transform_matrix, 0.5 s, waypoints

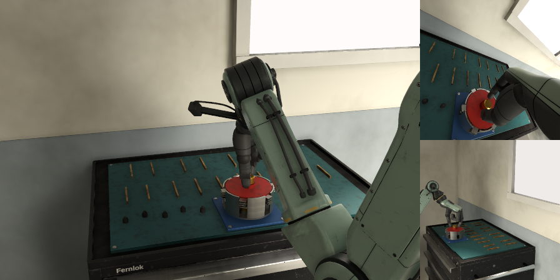R 546 2 92, 1 -1 -100, 77 -64 2, 18, tips 19 30 149, 20 81 150, 9 53 82, -13 49 74. Base. Camera -142 362 476, 87 -34 -37, -37 -93 0
matrix: 0.639 0.769 0.013 0.546 0.770 -0.638 -0.009 0.002 0.001 0.016 -1.000 0.092; gripper: 0.018; thumb: 0.019 0.030 0.149; index: 0.020 0.081 0.150; middle: 0.009 0.053 0.082; ring: -0.013 0.049 0.074
base: 0.000 0.000 0.000

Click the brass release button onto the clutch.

matrix: 0.639 0.769 0.013 0.545 0.770 -0.638 -0.009 0.002 0.002 0.016 -1.000 0.098; gripper: 0.019; middle: 0.008 0.054 0.088; ring: -0.013 0.048 0.080
